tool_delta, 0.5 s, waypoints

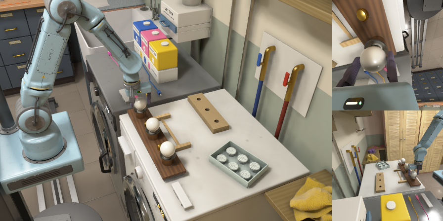R -138 781 1055, 0 100 0, -95 0 -31, 61. Base. Camera 883, 0 61 79, 100 0 0

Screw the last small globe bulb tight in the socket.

R520492500500500416488 B500500500
